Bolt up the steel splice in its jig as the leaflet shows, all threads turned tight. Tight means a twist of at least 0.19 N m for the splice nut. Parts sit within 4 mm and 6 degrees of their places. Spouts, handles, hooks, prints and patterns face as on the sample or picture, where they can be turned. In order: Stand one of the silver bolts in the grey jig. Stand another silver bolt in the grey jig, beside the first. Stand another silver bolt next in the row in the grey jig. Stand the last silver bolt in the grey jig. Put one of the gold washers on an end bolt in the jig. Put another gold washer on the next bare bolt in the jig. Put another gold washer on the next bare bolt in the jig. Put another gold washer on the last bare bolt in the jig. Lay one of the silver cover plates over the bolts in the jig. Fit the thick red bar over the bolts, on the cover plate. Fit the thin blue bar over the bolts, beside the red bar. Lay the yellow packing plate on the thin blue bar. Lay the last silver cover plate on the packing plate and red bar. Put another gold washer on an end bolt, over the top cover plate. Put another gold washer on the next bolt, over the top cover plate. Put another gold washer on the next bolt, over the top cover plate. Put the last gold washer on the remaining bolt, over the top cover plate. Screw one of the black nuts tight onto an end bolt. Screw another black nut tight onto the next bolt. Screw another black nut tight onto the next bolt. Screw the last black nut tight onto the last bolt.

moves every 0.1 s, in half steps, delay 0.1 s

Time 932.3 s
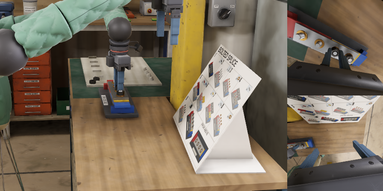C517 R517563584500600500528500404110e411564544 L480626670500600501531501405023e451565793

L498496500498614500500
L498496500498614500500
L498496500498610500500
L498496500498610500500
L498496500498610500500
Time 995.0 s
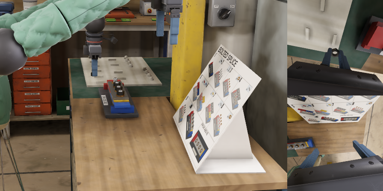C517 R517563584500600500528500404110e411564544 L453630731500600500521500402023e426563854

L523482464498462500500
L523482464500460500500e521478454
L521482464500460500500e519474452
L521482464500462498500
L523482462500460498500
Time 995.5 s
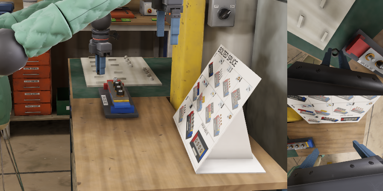C517 R517563585500600500528500404110e411564544 L459626721500600500554500416023e430556843

L523482462500460500500
L523482464498460500500
L523482464498460500500
L521482464500462498500
L523482462500460498500
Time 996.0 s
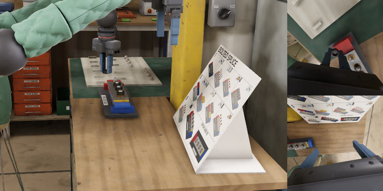C517 R517563584500600500528500404110e411564544 L466622711500600500581500441023e433550832

L523482462500460500500
L523482464500460500500
L521482466500462500500
L519486468498464498500
L514500474498474498500
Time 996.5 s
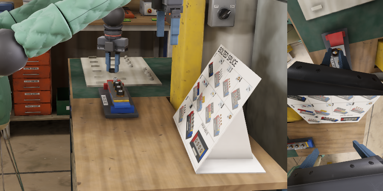C517 R517563584500600500528500404110e411564544 L473618701500600500597500474023e435544820

L508510484500484500500
L504508494500492500500
L500500500
hold
hold
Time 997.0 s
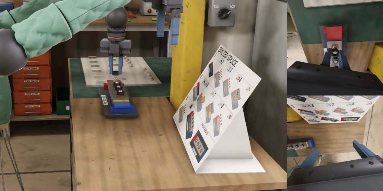C517 R517563584500600500528500404110e412564544 L476619696500600500599500488023e437543816

hold
hold
L498498502500496500500
L498498502500492500500
L498496502500492500500
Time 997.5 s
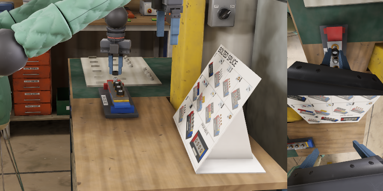C517 R517563584500600500528500404110e411564544 L476619696500600500600500490023e437543816

L498496502500492500500
L498500500500494500500
L498506500500496500500
L498512502
L498516502
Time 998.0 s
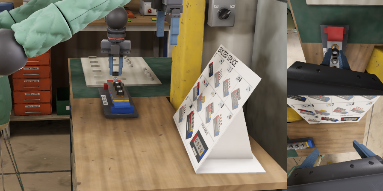C517 R517563584500600500528500404110e411564544 L476620696500600500600500496023e437542815

L496518502
L496516502
hold
L498500500
hold
hold
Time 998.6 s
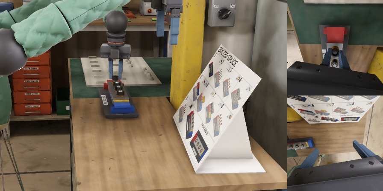C517 R517563585500600500528500404110e411564544 L476624697500600500600500496023e437544815

L498500500500544500500
L498500500500590500500
L498500500498610500500
L498500500498614500500
L498500500498612500500
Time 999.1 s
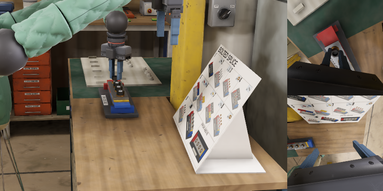C517 R517563585500600500528500404110e412564544 L476624696500600500579500438023e440551817

L498500500500612500500
L498500500500614500500
L498500500500614500500
L498500500498612500500e518548496
L498500500498614500500
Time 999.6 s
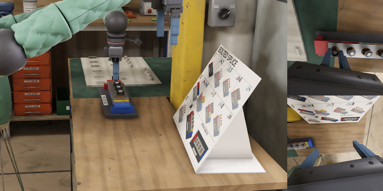C517 R517563584500600500528500404110e411564544 L476624696500600500489500401023e445563819

L496500500500612500500
L496500500500614500500
L496500500500612502500
L496500502500612502500
L496500502500614500500
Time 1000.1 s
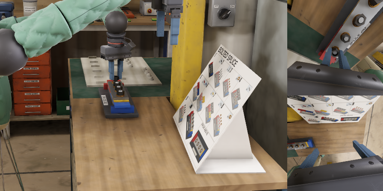C517 R517563584500600500528500404110e411564544 L476624696500600500409500458023e448573819

L496500502500612500500e510534494
L496500502500614500500
L498500502500614500500
L498500502500614500500
L498498502500612500500
